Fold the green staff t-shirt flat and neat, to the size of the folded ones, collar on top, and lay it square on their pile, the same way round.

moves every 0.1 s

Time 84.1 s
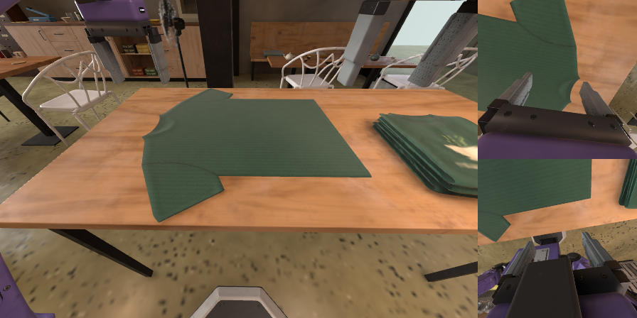C544 R549518312500600500600500499094e587508252 L444530347500600500400500501094e434510272 E501544

hold
E490499
E466497
E431494
E398491
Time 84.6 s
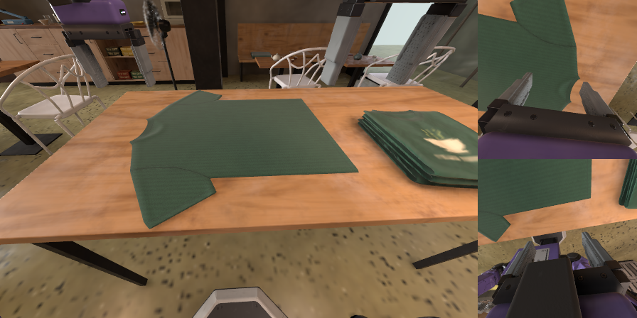C543 R541518316500600500600500509094e585509261 L432530341500600500400500491094e431510265 E495544

E376488
E372488
E387489
E418492
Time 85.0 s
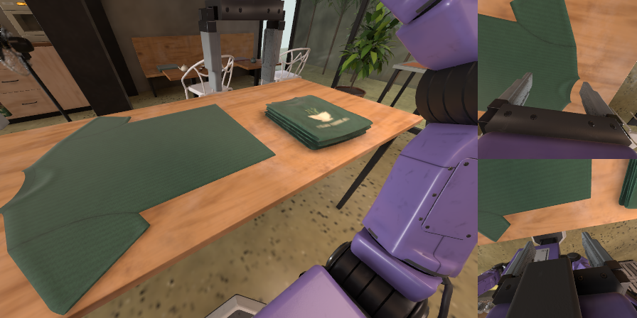C541 R495519326500600500583500555094e560510298 L388531296500600500417500445094e423511228 E466541

hold
hold
hold
hold
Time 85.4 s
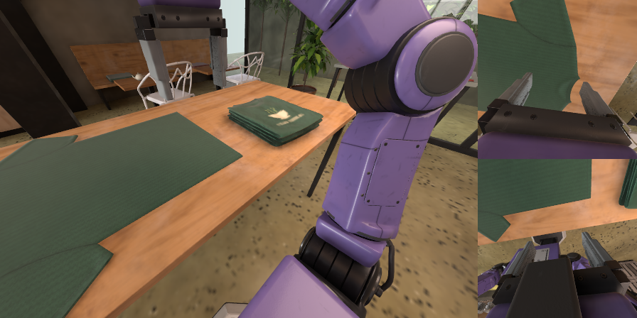C540 R479520324500600500573500568094e548510307 L379531277500600500427500432094e424511216 E457540

hold
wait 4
Re502499505 Le501495497
Re504498509 Le502490496
R500501500e505496512 L500500500e503486494
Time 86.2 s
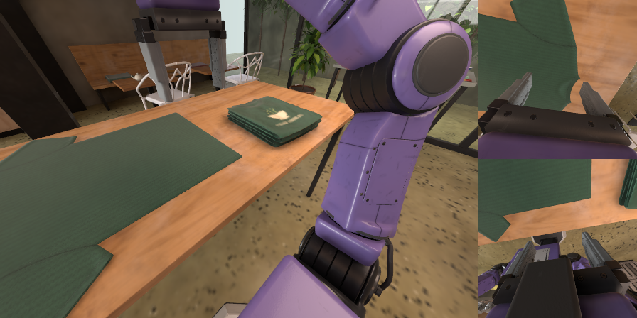C540 R479521324500600500573500568094e549511308 L379532277500600500427500432094e424511215 E457540

Re506496513 Le503485494
Re506495514 Le503483493
Re507494515 L500501500e503481493
Re507492516 Le503478493
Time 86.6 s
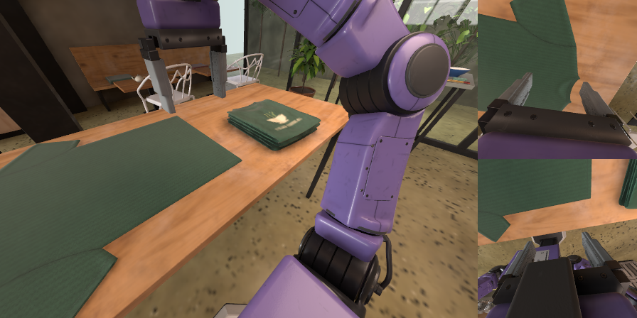C540 R479525324500600500573500568094e551513313 L379537277500600500427500432094e425510213 E457540

Re507492516 Le503476493
Re507491517 Le503475493
Re507490517 Le503474493
Re507489516 Le502473493
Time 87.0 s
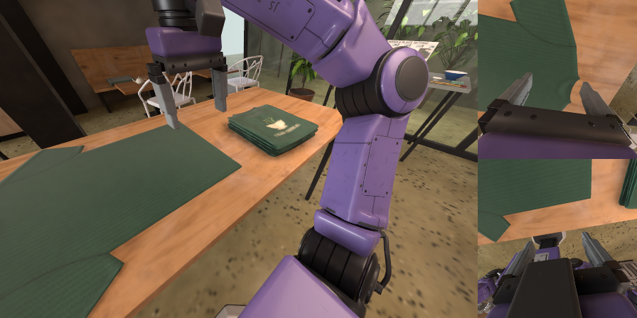C540 R479532324500600500573500568094e553517318 L379543277500600500427500432094e426508210 E457540

Re507489516 Le502472494
Re507488515 Le501472495
Re506488515 Le501472496
Re506488514 Le500473496
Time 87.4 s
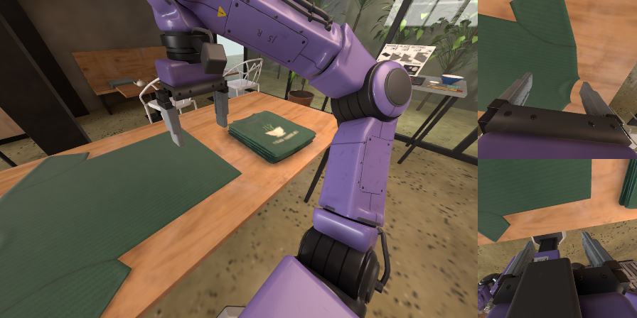C540 R479542324500600500573500568094e555523324 L379553277500600500427500432094e427508209 E457540

Re505488513 Le500473497
Re505488512 Le500474498
Re505487511 Le500474498
Re505487510 Le499474499
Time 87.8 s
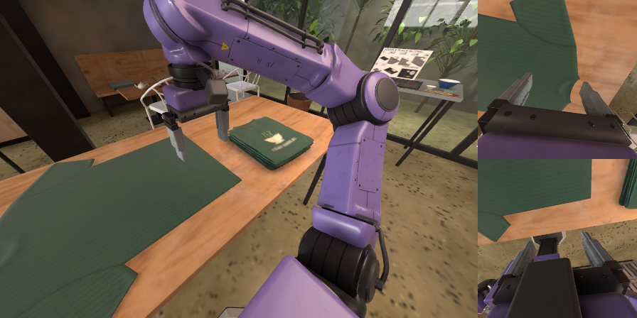C540 R479551324500600500573500568094e557528328 L379563277500600500427500432094e427508208 E457540

Re504487510 Le498474499
Re504487510 Le498475500
Re504487509 Le498475501
Re504487509 L500499500e498475501
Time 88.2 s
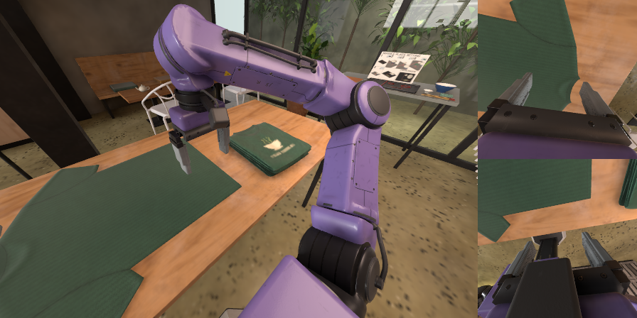C540 R479560324500600500573500568094e559532331 L379572277500600500427500432094e426508208 E457540

Re503487508 Le497475502
Re503487508 Le497477502
R500499500e502489506 Le497480502
Re502491505 Le497483502
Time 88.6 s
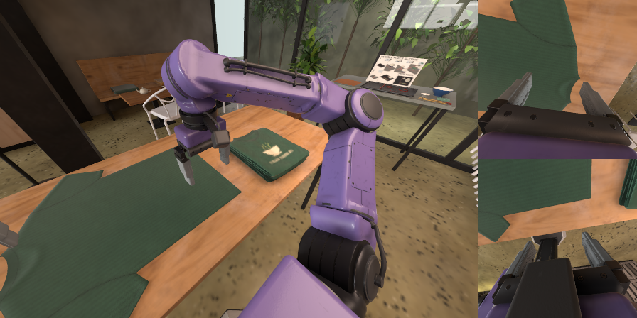C540 R479569324500600500573500568094e560536334 L379580277500600500427500432094e425509209 E457540

Re502492504 Le498487502
Re501493503 L500499500e498489501
Le499491501
hold
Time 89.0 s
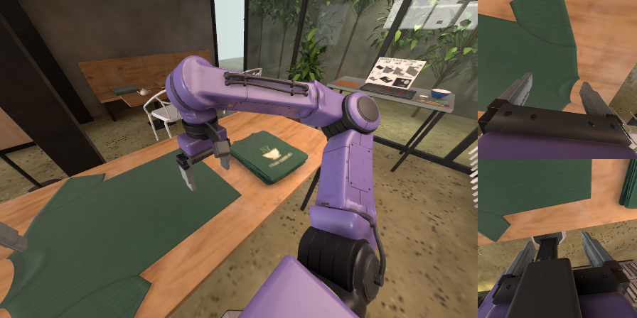C540 R479573324500600500573500568094e560538335 L379585277500600500427500432094e424509209 E457540

R500499500
hold
hold
B498500500
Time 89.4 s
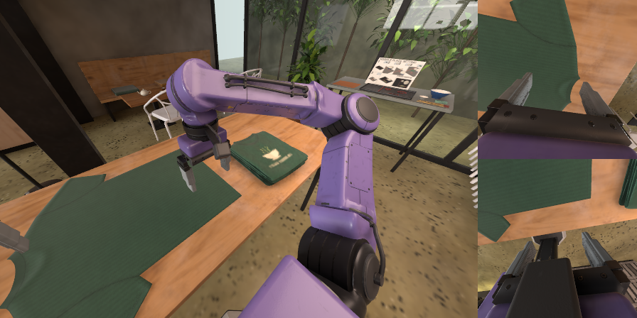C540 R479574324500600500573500568094e560539336 L379585277500600500427500432094e424509209 E457540

B489500500
B474500500
B458500500
B449500499
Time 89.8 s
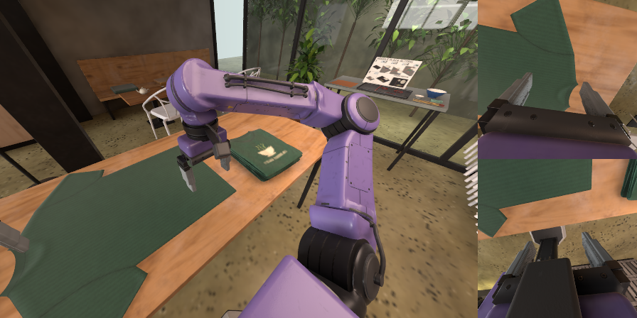C540 R479574324500600500573500568094e559539337 L379586276500600499427500432094e423509211 E457540

B449500499
B457500499
B471500500
hold
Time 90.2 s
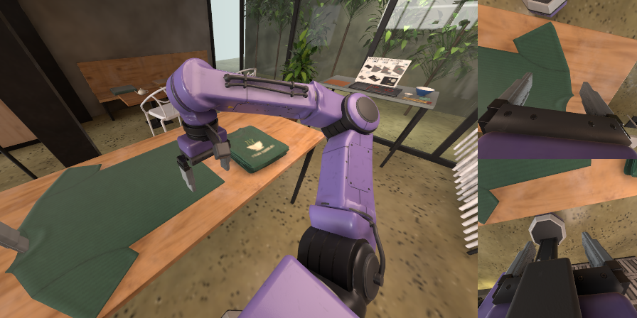C540 R479574324499600501573500568094e559539337 L378585277500600500427500432094e423509210 E457540

hold
hold
hold
hold
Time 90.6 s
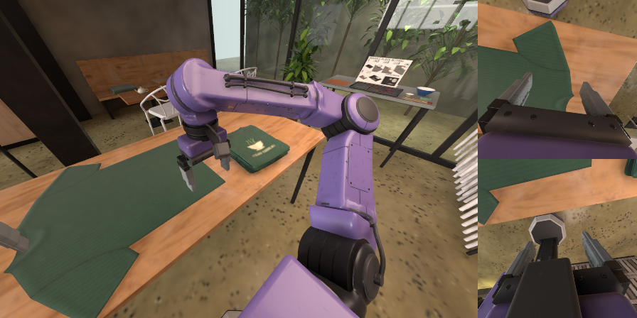C540 R479574324500600500573500568094e560539335 L379586277500600500427500432094e424509209 E457540

E501501
E514505
E541514
E576525
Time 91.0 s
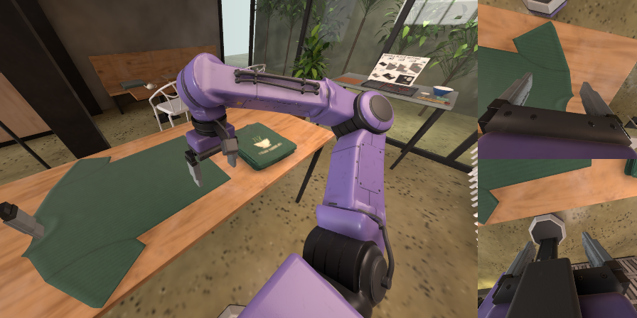C541 R483574325500600500576500565094e565538333 L381585282500600500424500435094e423509213 E460541

E607536
E625542
E625542
E606535
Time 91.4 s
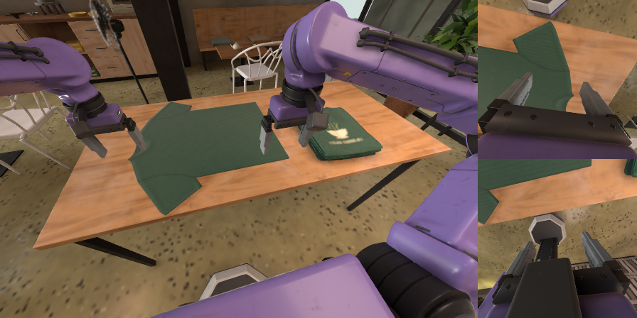C551 R532570322500600500598500519094e607535289 L422582336500600500402500481094e424506255 E489551

E571523
hold
hold
hold
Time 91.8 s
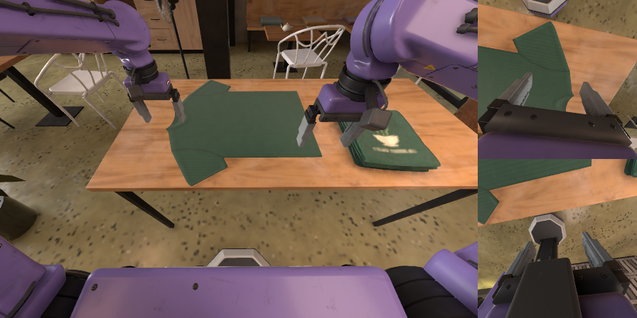C554 R548569315500600500600500501094e615534269 L442581349500600500400500500094e430505269 E500554

hold
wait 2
R503504504500497500500 L502503498500503500500
R507508509500494500496 L505505496500506500496
R511511514500490500500 L507508495500510500500
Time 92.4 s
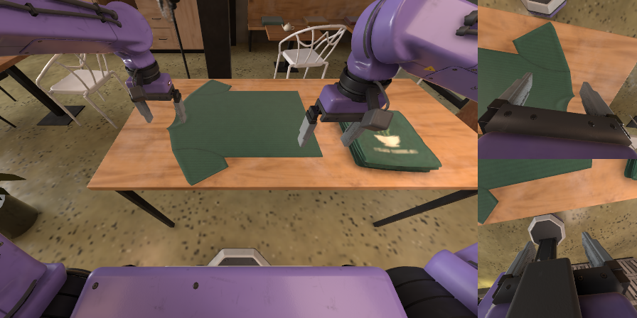C554 R549571317500600500600500503094e616535269 L443582349500600500400500503090e430505269 E500554

R513513516500489500494 L508508494500512500500
R514515517500487500500 L509510493500513500500
R515516518500486500500 L510511492500514500495
R515517519500485500496 L510513492500515500500
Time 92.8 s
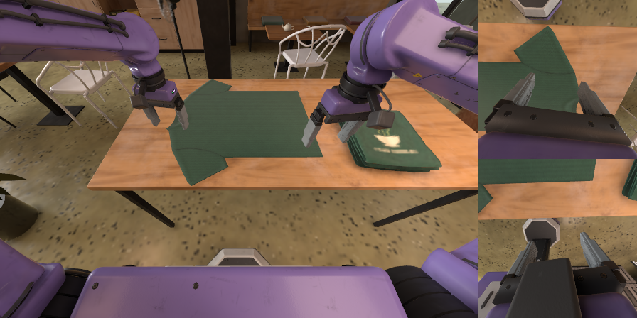C554 R553576322500600500598500518088e617540271 L446585346500600500402500518085e428505268 E500554

R516519520500484500494 L511514492500516500497
R517521521501482500500 L511515492500517500500
R518521522501481500496 L512515492500519500496
R518522523501480499500e504520507 L512516491500520500500
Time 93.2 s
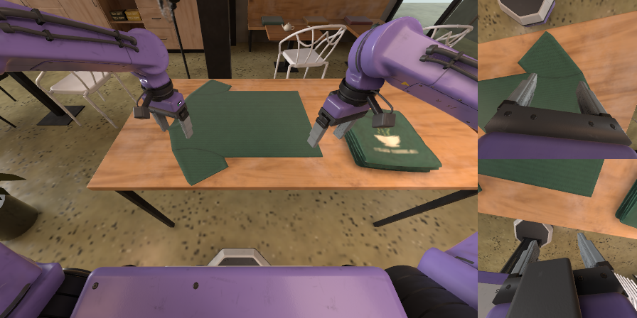C554 R559583330499600500592501539078e619545273 L450590344500600500407500538078e427505268 E500554

R518523523500480499496 L512517491500521500496
R518525523500479499500 L511519491500521500500
R518525523500479500497 L512520492500521500497
R517526522501478500500 L511520492500522500500
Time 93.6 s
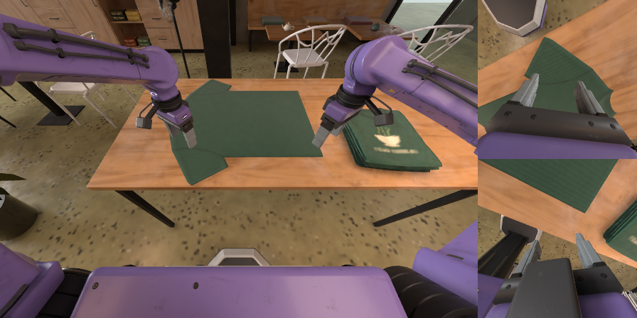C554 R566591338500600499580500561071e620551276 L454596341500600500420500560071e425506270 E500554

R517525521501478500496 L511520492500522500496
R516525521501478500500 L510520492500522500500
R516525520500478500496 L510521492500522500496
R515526519500478500500 L510521493500522500500
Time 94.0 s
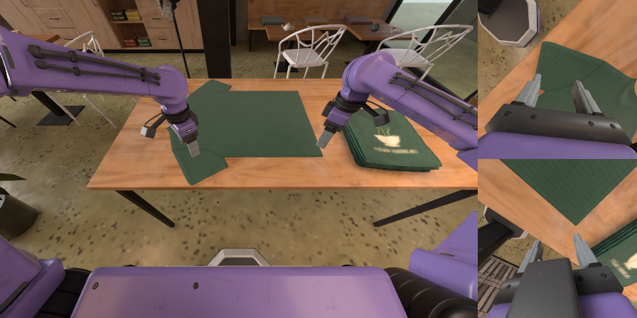C554 R571599344500600500563500577063e620557278 L457603338499600500436500577063e423508273 E500554

R514526518501478500496e499517507 L510521494500522499496
R512525517501478500500 L509520495500522499500
R512524516501479500497 L508520495500521500497
R511523514500480500500 L507519495500520500500
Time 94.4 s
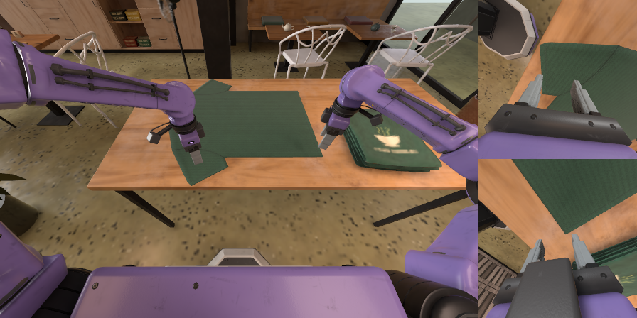C554 R576609351500600500537500593056e619562280 L461611336500600500462500593056e421511277 E500554

R510523513500481500500 L506519496500519500500
R509521511501483500500 L506517497500516500500
R508520511501486500496 L505517497500513500496
R507518509501489500500 L505516497500511500500
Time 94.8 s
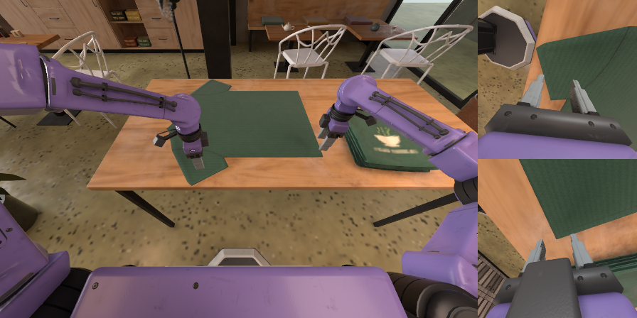C554 R580617356500600500517500599052e619566281 L463618335500600500482500598052e421514281 E500554

R506517508500490500500 L504516497500510500500
R505516507500491500500 L504515498500509500500
R504515506500492500500 L503513499500508500500e497508509
R504513505501493499500 L502511499501507500500e497507507
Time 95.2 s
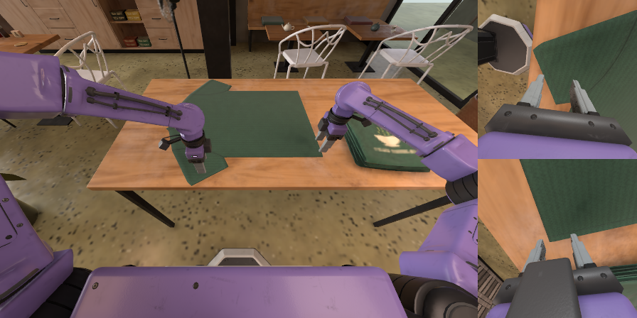C554 R581623358500600499505501600052e618568283 L464623334500600500494500600052e421516284 E500554

R503511504501494500497 L502510499500506500497e497506506
R502507502501496500497 L501507499500504500497e500503504
R501503501500498500500
hold
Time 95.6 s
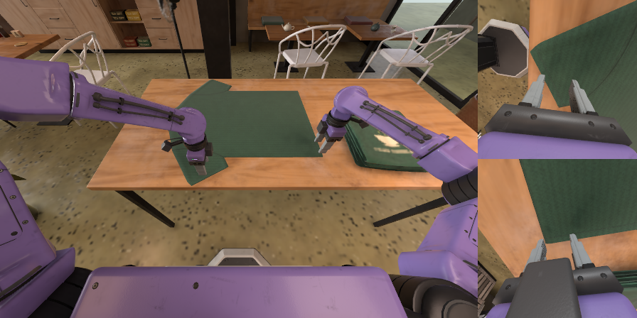C554 R582626360500600500500500600049e618569283 L465626334500600500499500600049e421518286 E500554

hold
hold
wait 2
R500502500 L500502500
R499505500e500505501 L500504500
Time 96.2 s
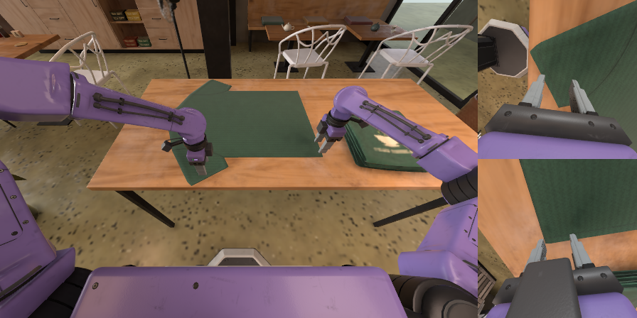C554 R582626360500600500499500600049e617569283 L465626334500600500499500600049e421518286 E500554

R499508500e501507500 L500507500
R499509500 L500509500
R500510501 L499511500
R500511500 L499512500
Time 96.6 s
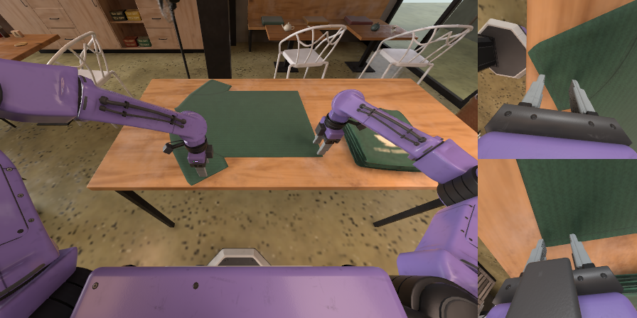C554 R582629360500600500500500600049e617571284 L465629334500600500499500600049e421519287 E500554

R499512500 L499511500
R499511500 L500510501
R499509500 L500509500
R500507500 L500508500
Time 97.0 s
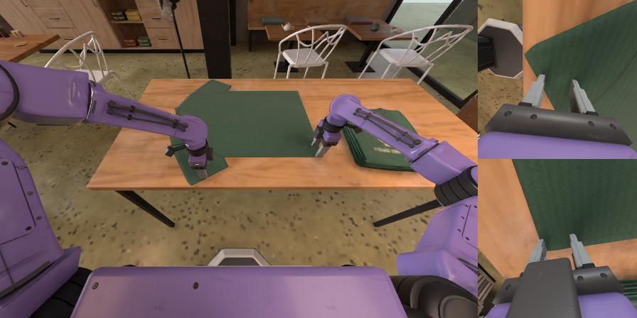C554 R582633360500600500499500600049e617572284 L465633334499600500499500600049e423520289 E500554

hold
R500503500
hold
hold
R500503500500500500495 L500502500500501500494
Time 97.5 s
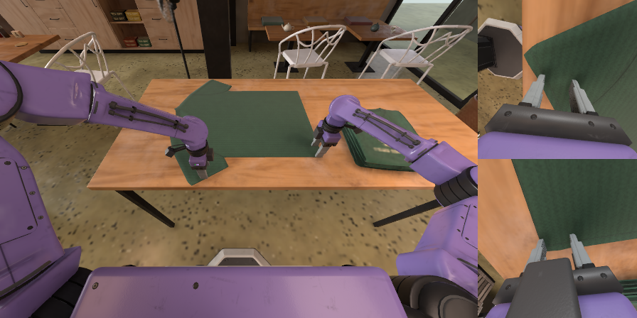C554 R582633360500600500500500600049e617572284 L465633334500600500499500600049e423521290 E500554

hold
R500503500499500500495
hold
R500503500499500500493 L500503500500500500494
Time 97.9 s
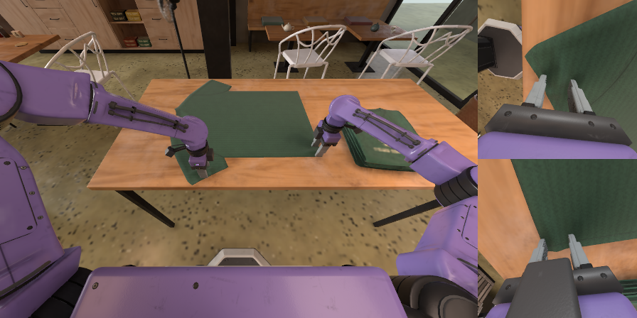C554 R582633360500600500499500600044e617572284 L465633334500600500500500600043e423521290 E500554

hold
hold
hold
R500503500499500500494 L499502500500500500494
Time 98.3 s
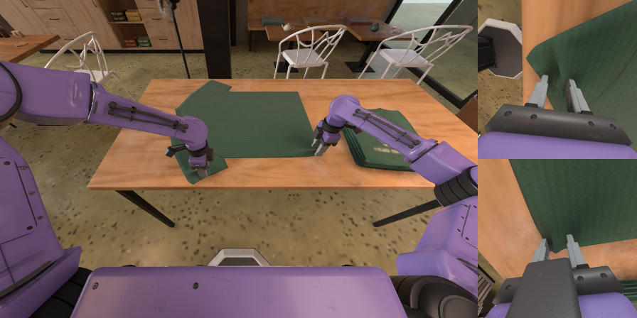C554 R582633360500600501500499600037e617572284 L465633334500600500500500600037e423521290 E500554

hold
R500503500499500500494 L500503501500500500494
hold
R500503500500500500494 L500502501500500500494
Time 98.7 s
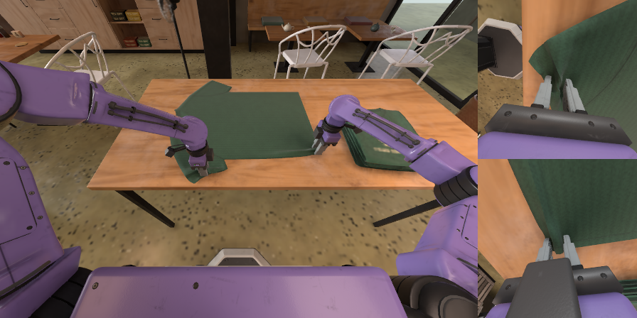C554 R582633360500600500500500600026e617572284 L465633334500600500500500600025e423521290 E500554

hold
R500503500500500500494 L500502500500500500494
hold
R500503500499500500493 L500503500500500500493
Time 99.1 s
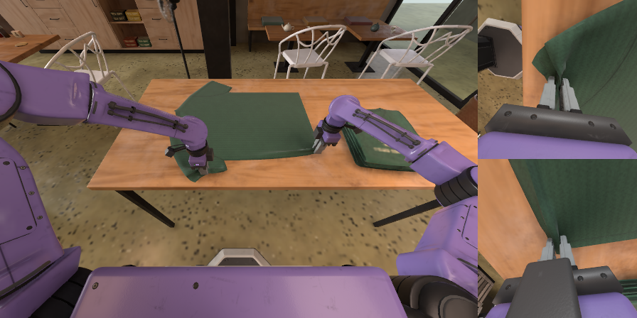C554 R582633360500600501500499600014e617572284 L465633334500600500500500600014e423521290 E500554

R500503500499500500493 L500503500500500500493
L500503500500500500495
hold
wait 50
R500501500 L500500500
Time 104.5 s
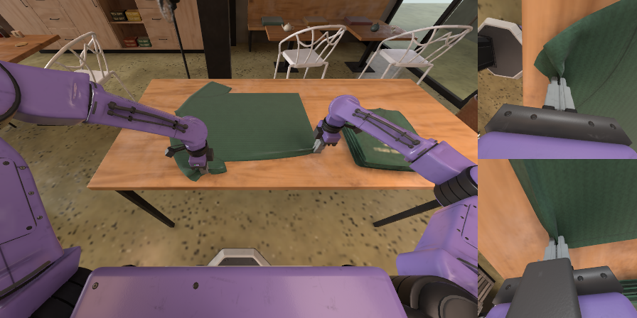C554 R582633360500600500499500600005e617572284 L465633334500600500499500600003e423521290 E500554

R500499499 L500498500
R500496499 L500495499
R500493498 L500493498
R500492496500500501495 L500492496
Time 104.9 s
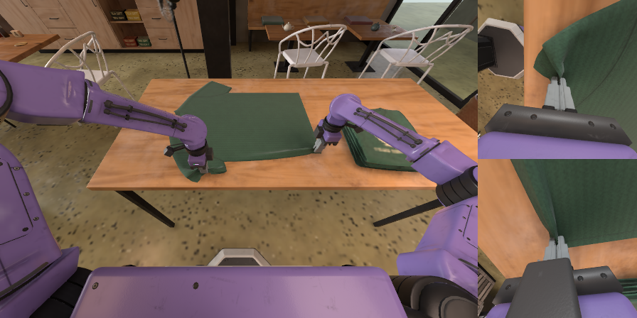C554 R582631359500600500500500600005e617572284 L465631333500600500500500600003e422520288 E500554

R500492494 L500493494
R500495492500500500500 L500494492
R500496489 L500495488
R500498483 L500496483
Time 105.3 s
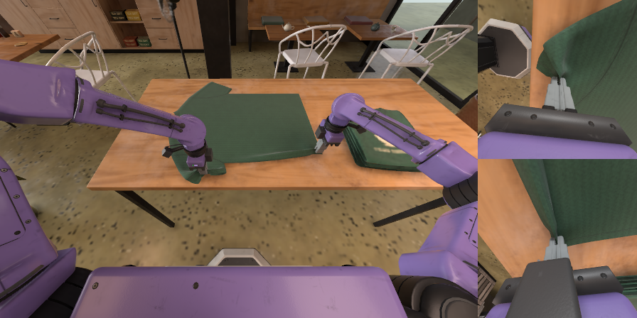C554 R582630356500600500500500600003e619571282 L465629330500600500500500600003e421518286 E500554

R501498478 L499497478
R500498473 L500497474
R500498471 L500498472
R500499470 L500498471
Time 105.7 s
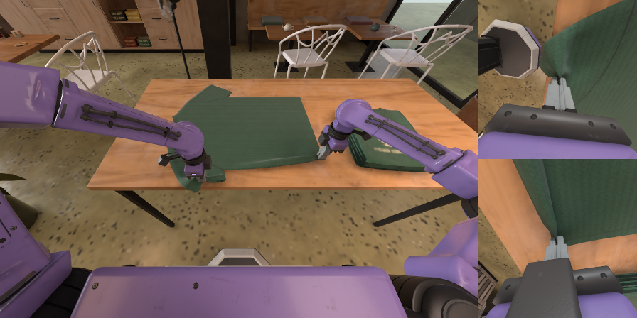C554 R582629347500600501500499600003e623570275 L465628322500600501499499600003e421514282 E500554

R500499471 L500497472
R500499474e510503481 L500496474
R500499476 L500496476
R500499478 L500496477
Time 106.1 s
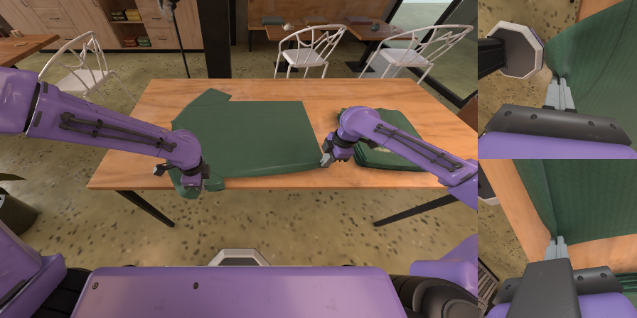C554 R582628338500600500500500600003e627570268 L465627313500600500500500600003e421510276 E500554

R500499479 L500496479
R500499481 L500495481
R500499482 L499496483
R500498484 L499495484
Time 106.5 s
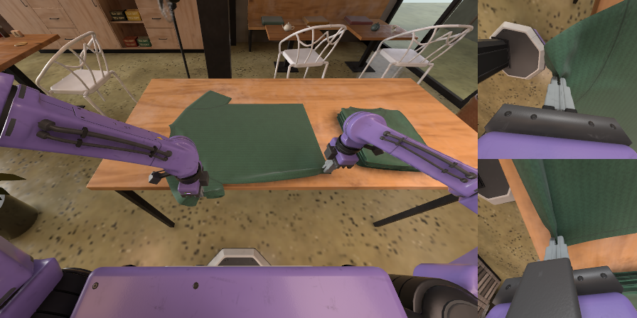C554 R582628331500600500500500600003e629570262 L465625306500600500499500600003e420508272 E500554

R500499486 L500496486
R500499488 L500496488
R500500490 L500497490
R500499493 L500498494
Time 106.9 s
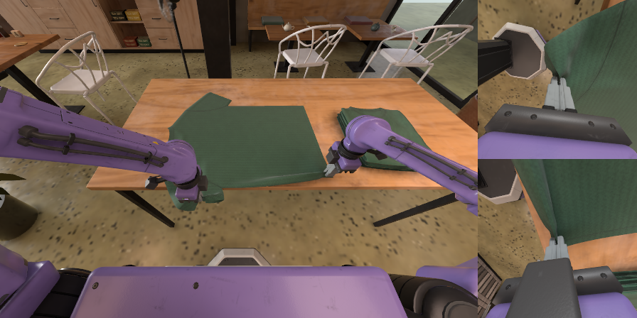C554 R582627327500600500500500600003e630570259 L465624302500600500500500600003e420506268 E500554

hold
L500500499
hold
hold
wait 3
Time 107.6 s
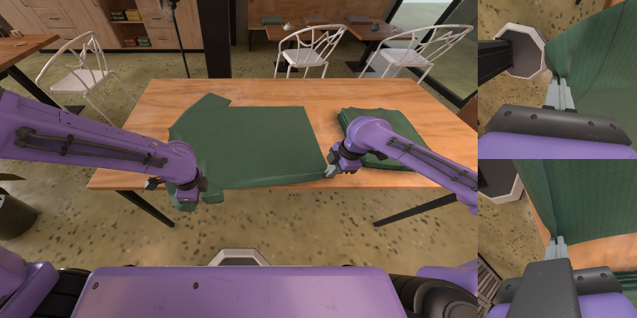C554 R582627327500600500500500600003e630570258 L465624301500600500500500600003e420506268 E500554

R500499501 L500495502
R500498502 L500490503
R500496503 L500485506
R500495503 L500483507
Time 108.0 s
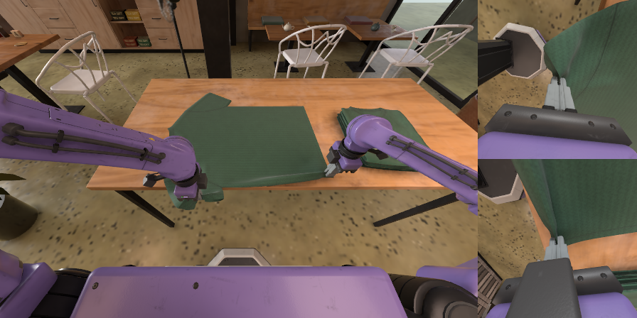C554 R582627328500600500499500600003e630570259 L465620303500600500500500600003e418506266 E500554

R500495504 L500481509
R500495505 L500479511e489500496
R500494505 L500478513e488501498
R500493506499500500500 L500477515499500500500e486504502
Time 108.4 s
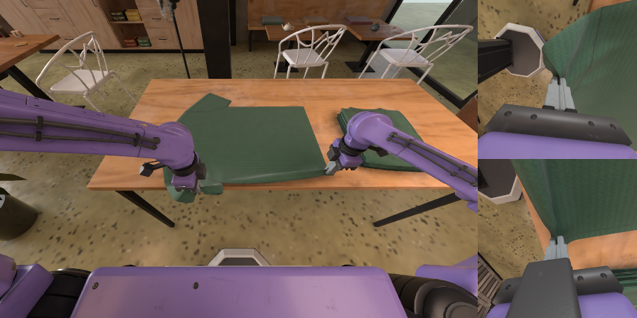C554 R582625329500600500500500600003e629570260 L465613307500600500500500600003e414507264 E500554

R500493506498500500500 L500477517498500500500e485508505
R500493507497500500500 L500477520497500500500e487509507
R500494507497500500500 L500478523497500500500e493507509
R500494507496500500500 L500479525496500500500
